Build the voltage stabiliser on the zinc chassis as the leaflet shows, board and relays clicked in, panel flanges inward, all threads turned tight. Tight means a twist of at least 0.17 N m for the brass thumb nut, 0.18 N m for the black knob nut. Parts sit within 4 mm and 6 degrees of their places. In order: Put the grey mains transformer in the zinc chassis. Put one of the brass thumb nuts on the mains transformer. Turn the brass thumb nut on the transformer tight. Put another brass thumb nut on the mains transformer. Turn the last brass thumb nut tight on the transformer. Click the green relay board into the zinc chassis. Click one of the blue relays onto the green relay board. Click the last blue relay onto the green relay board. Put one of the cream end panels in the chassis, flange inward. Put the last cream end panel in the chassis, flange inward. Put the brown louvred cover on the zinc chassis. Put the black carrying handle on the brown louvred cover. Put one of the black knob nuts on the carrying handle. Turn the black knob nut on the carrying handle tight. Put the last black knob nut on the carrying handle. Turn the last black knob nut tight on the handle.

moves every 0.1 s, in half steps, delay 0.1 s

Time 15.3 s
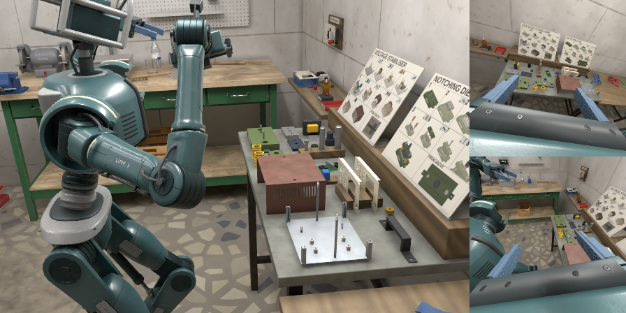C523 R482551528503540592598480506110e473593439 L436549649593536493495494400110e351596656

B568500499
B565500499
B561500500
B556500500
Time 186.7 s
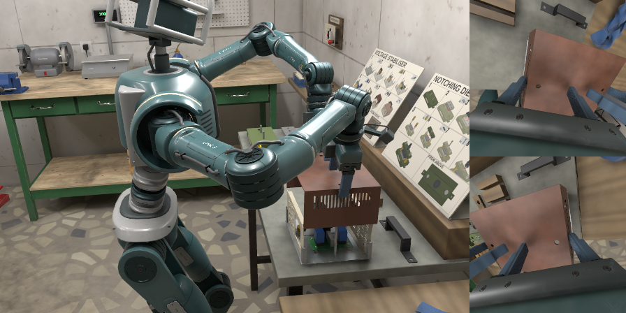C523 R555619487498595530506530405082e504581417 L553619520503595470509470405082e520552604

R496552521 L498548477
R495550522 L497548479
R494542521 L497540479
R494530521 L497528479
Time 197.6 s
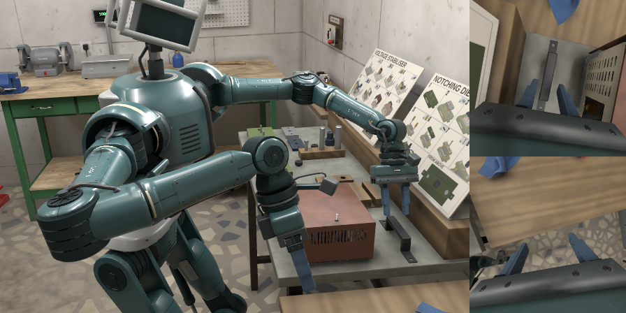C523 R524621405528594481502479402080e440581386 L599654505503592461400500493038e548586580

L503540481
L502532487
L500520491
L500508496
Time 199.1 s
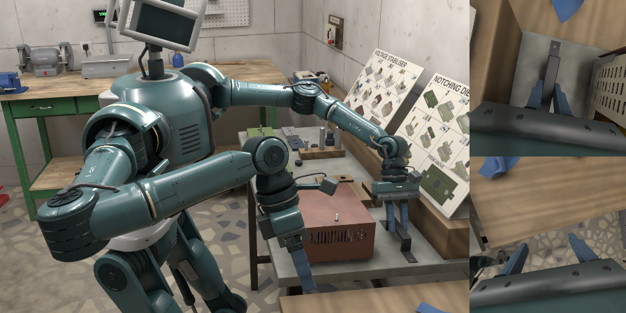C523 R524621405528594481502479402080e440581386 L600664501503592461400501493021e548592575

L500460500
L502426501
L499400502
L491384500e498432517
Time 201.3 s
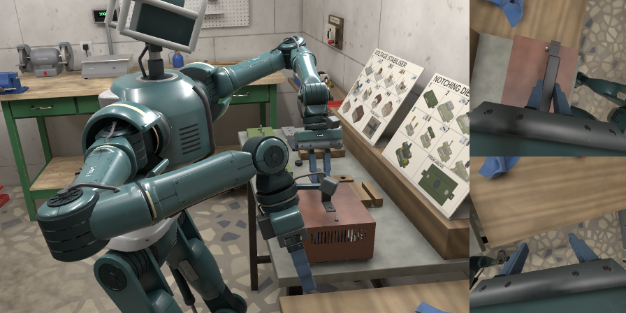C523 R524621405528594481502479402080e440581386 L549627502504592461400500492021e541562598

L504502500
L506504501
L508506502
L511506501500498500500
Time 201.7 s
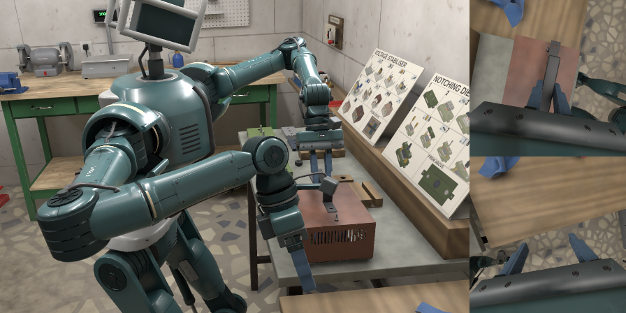C523 R524621405528594481502479402080e440581386 L550627502503592461400500492021e542563597

L511506501
L508506502
L508506502
L508506502
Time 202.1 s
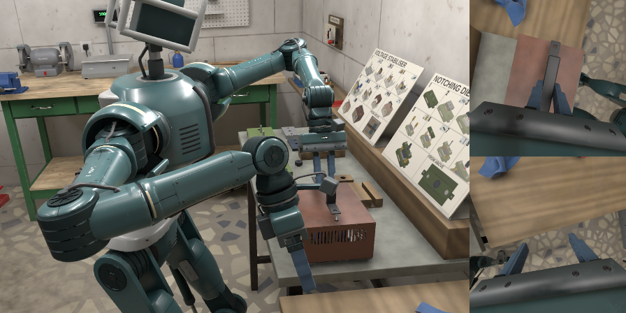C523 R524621405528594481502479402080e440581386 L552629503504592461400500491021e542563598

L504508500
L503510499
L500510500
L500510500
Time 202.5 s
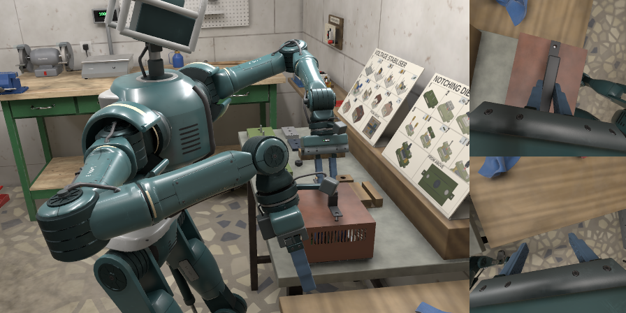C523 R524621405528594481502479402080e440581386 L553631503504592461400500491021e542565597

L500510500
L500512500
L500512500
L500510500
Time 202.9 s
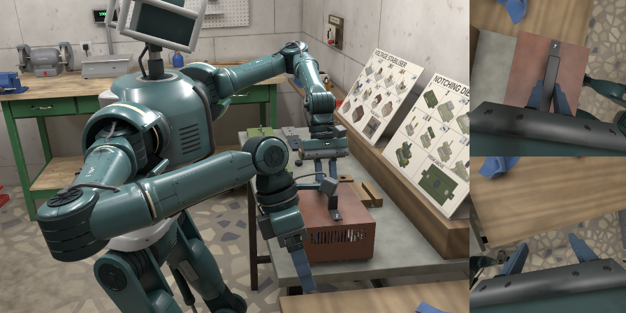C523 R524621405528594481502479402080e440581386 L553633503504592461400500491021e543566597

L500510500
L500510500
L500508500
L499508502e500494496
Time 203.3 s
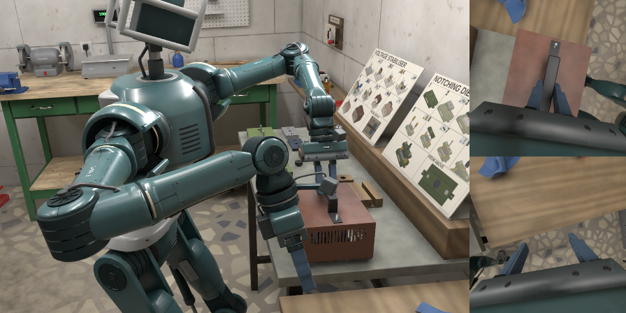C523 R524621405528594481502479402080e440581386 L553635503504592461400501491021e543567597

hold
L500500500500500500500e501508503
L500500500e501508503
hold
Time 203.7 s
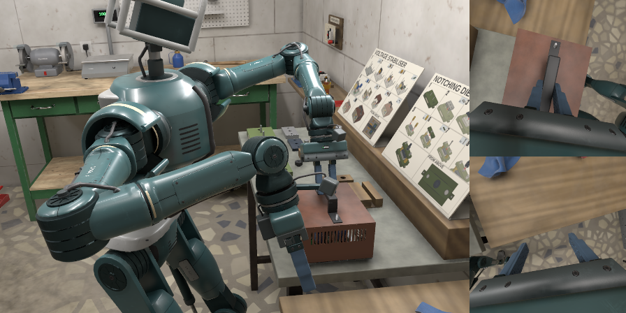C523 R524621405528594481502479402080e440581386 L553635503504592461400501491021e543567597

hold
hold
hold
L500500500502500501516
hold
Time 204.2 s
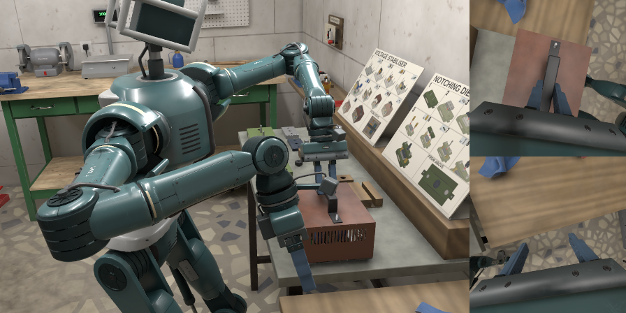C523 R524621405528594481502479402080e440581386 L553635503504592461400501491021e543567597

L500500500500500500500
hold
L500496500
L500488500
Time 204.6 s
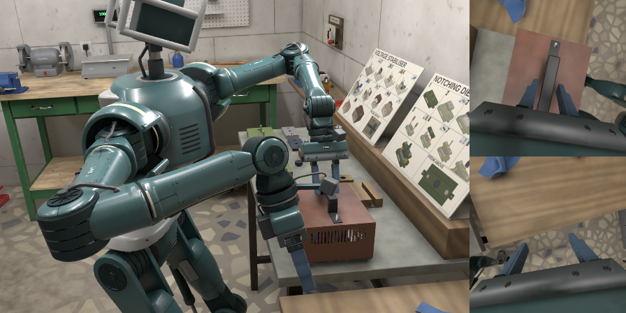C523 R524621405528594481502479402080e440581386 L553635503504592461400501491037e543567597

L500474509500496500505
L500460527502486501500
L501458550505472503500
L500470579506456505500
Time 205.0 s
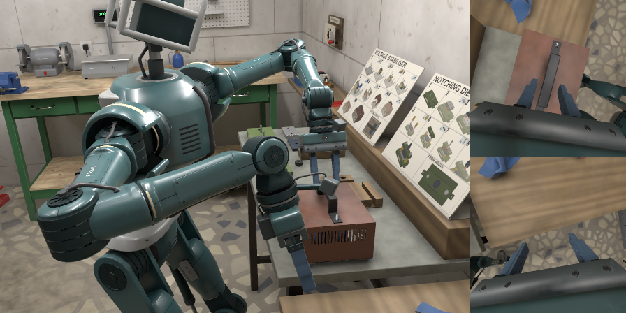C523 R524621405528594481502479402080e440581386 L553630505506592462401500486042e541564600

L502484602508444506500
L502494615510438507500e450494580
L500500619510436507500e445500577
L499502621510434507500
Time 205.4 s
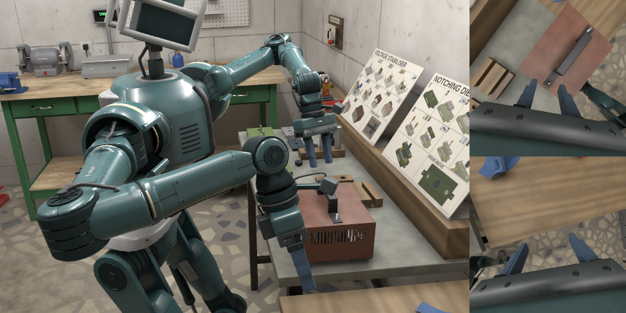C523 R524621405529594481502479402080e440581386 L553625529516595472417498445042e532562615

L500502623511434510500
L501502622509434509500
L499502621509434509500
L497502620508434511500
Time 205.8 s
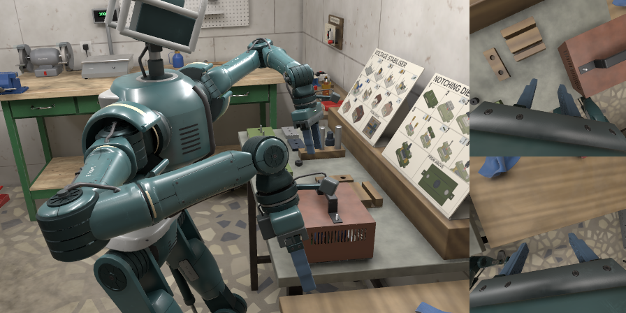C523 R524621405528594481502479402080e440581386 L553625552519597485448497415042e519567632

L496502622505434512500
L497500620502434510500
L497500620501434512500
L497502620501434512500
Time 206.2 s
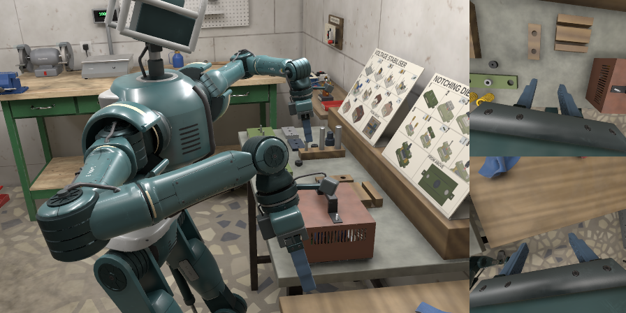C523 R524621405529594481502479402080e440581386 L552625581515599497500497400042e503579643

L497502620499434511500
L496502617498434513500e444554514
L497508615498436513500e456546507
L497520606499440511500e459528506
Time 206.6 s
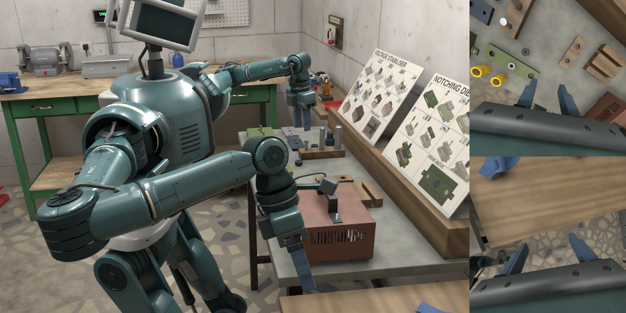C523 R524621405529594481502479402080e440581386 L551626606507600500548497412042e490590648

L497538595500448509500e459516506
L498560571499462506500e467514503
L500578545500474504500e477510502
L500588522501486503500e484506501
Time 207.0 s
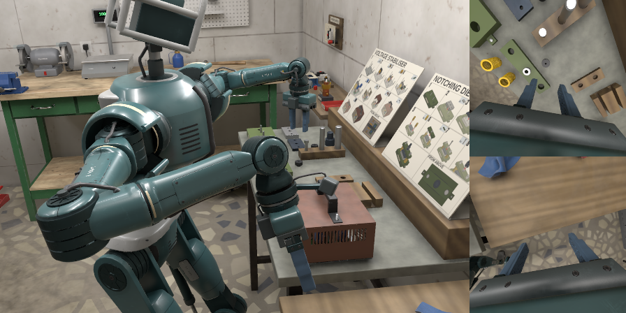C523 R524621405528594481502479402080e440581386 L550636624500600500575500434042e481595649

L500588509e488504501
L499580502
L498564499
L500540500
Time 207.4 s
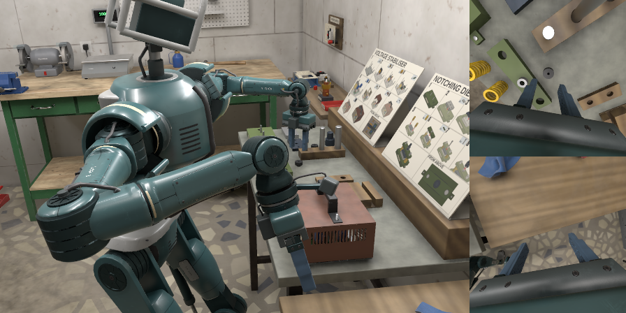C523 R524621405528594481502479402080e440581386 L550654626499600501577501436042e479596649

L500522500e502490501
Le502492501
hold
L500500500
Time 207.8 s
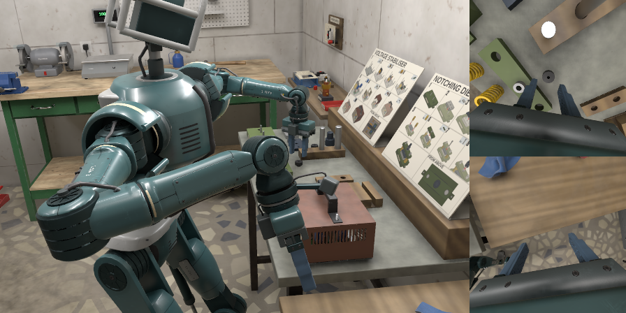C523 R524621405529594481502479402080e440581386 L550658626500600501577501436042e479595649

hold
L500500500
hold
L502504501498500499500
L504512505
L504524506e506488501
L503536504e513476502
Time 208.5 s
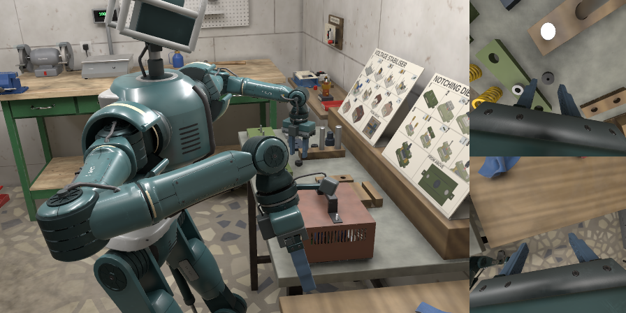C523 R524621405528594481502479402080e440581386 L551660627500600500577500436042e479595649

L502538501498498499500e515476501
L501530498
L500518500
L500508500
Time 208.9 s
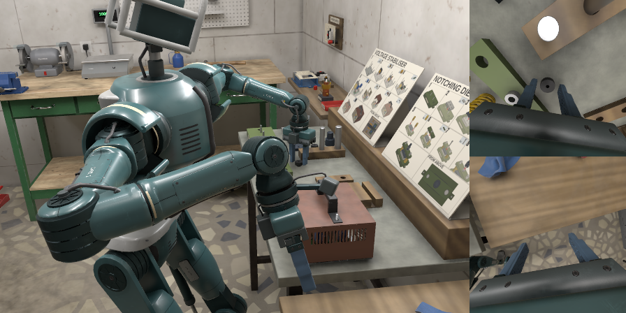C523 R524621405528594481502479402080e440582386 L551667627500600499578499437042e482590649

hold
L500500500
L500500500500500500479
hold
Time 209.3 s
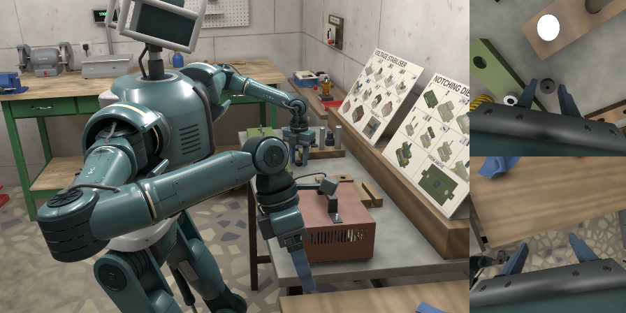C523 R524621405528594481502479402080e440582386 L551668627500600499578499437041e482590649

hold
hold
hold
hold
L500500500500500500493
L500500500500500500504
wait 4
L500482500
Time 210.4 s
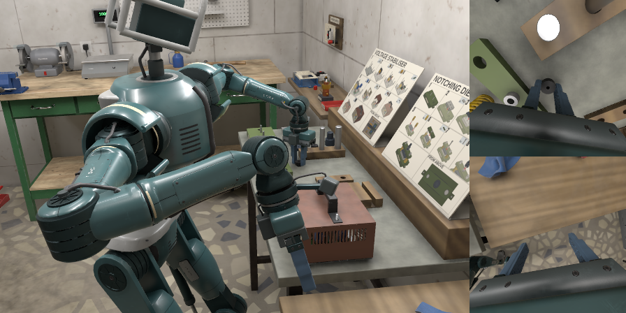C523 R524621405528594481502479402080e440582386 L551668627500600499578499437026e482590649

L502460501
L502430501
L500406500
L498390499e491508500
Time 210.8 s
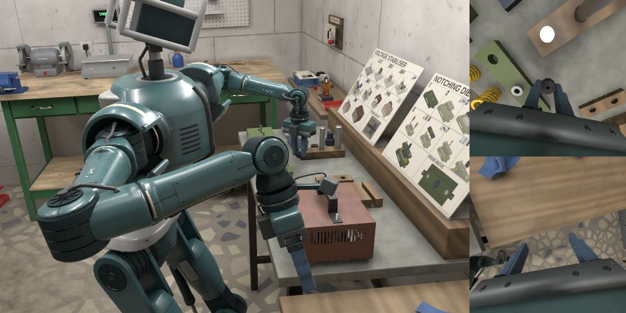C523 R524621405528594481502479402080e440582386 L551657627501600499578499437026e480591650

L500384496e503506499
L501390480e517500497
L499404459501498503500
L498426429502496501500
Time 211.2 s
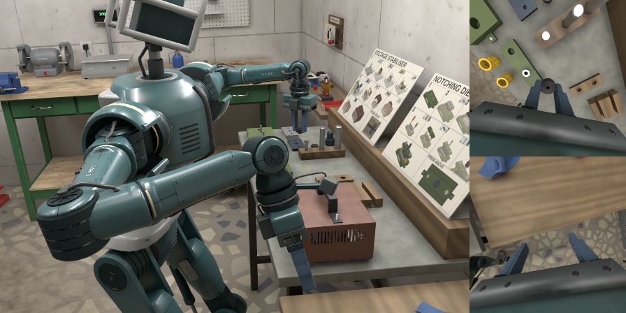C523 R524621405529594481502479402080e440581386 L551633624501600499578499437026e480592650

L499452405502496501500
L500476390500494500500
L498494385499494502500
L497500382499494502500
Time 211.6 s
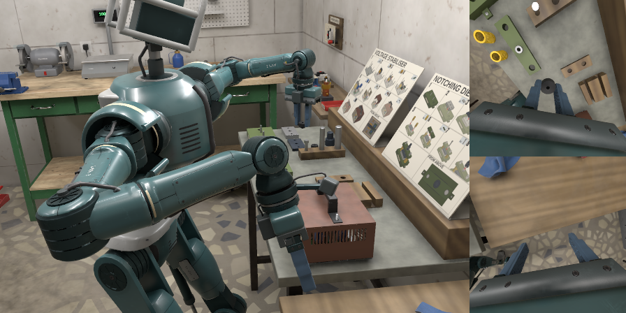C523 R524621405528594481502479402080e440581386 L551624603500600500580500440026e491586648

L496500381497494501500
L496500381498494499500
L498500380498492499500
L500502381500492500500e588454437
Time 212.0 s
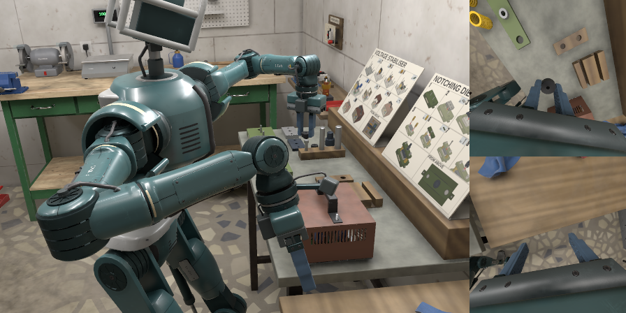C523 R524621405528594481502479402080e440581386 L550624577500600500583500444026e507579641

L500502381499494502500
L500498381498494499500
L498500380498494499500
L499500383498494499500
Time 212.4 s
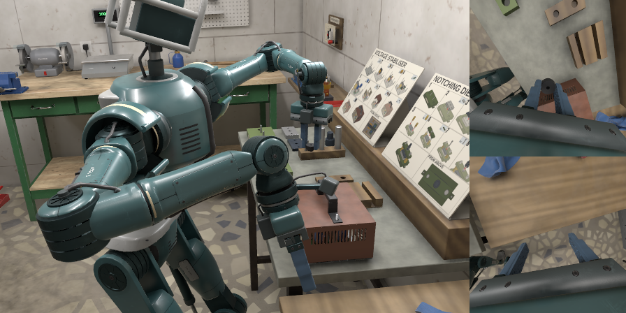C523 R524621405528594481502479402080e440581386 L550624551500600500585500448026e526570626

L498502385498494499500e559474398
L500508399498494499500e545480408
L501516420498494499500
L500526451
